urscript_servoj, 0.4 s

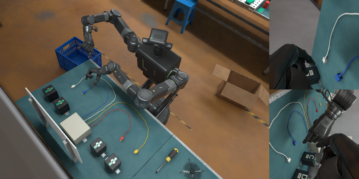R joints 93 108 -57 116 136 -64 -96, 401 -403 193, 71 0 -71, 1 100 0, 72, tips 15 -12 123, 15 106 124, 6 43 74, -10 40 67, -22 39 60. L joints 110 -5 -91 95 47 -59 10, 490 -234 94, 70 0 -71, 0 100 0, 43, tips 15 -4 125, 15 -80 126, 6 -44 74, -10 -40 66, -21 -39 60. Torso joints 146. Base. Camera 943 493 1221, -47 -34 -82, -70 70 11
servoj([1.6300, 1.8860, -1.0023, 2.0263, 2.3679, -1.1101, -1.6808]) # right
rq_move(65) # right
set_thumb([0.015, -0.012, 0.123]) # right
set_index([0.015, 0.106, 0.124]) # right
set_middle([0.006, 0.043, 0.074]) # right
set_ring([-0.010, 0.040, 0.067]) # right
set_little([-0.022, 0.039, 0.060]) # right
servoj([1.9161, -0.0880, -1.5819, 1.6595, 0.8152, -1.0292, 0.1697]) # left
rq_move(140) # left
set_thumb([0.015, -0.004, 0.125]) # left
set_index([0.015, -0.080, 0.126]) # left
set_middle([0.006, -0.044, 0.074]) # left
set_ring([-0.010, -0.040, 0.066]) # left
set_little([-0.021, -0.039, 0.060]) # left
set_torso([0.146])
set_base([0.000, 0.000, 0.0000])

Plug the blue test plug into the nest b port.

servoj([1.6311, 1.8870, -1.0013, 2.0267, 2.3690, -1.1111, -1.6804]) # right
set_little([-0.021, 0.039, 0.060]) # right
servoj([1.8817, -0.0959, -1.6014, 1.6227, 0.7830, -0.9969, 0.1576]) # left
rq_move(192) # left
set_thumb([0.015, -0.019, 0.125]) # left
set_index([0.015, -0.069, 0.125]) # left
set_middle([0.006, -0.044, 0.075]) # left
set_ring([-0.010, -0.040, 0.067]) # left
set_little([-0.022, -0.039, 0.060]) # left
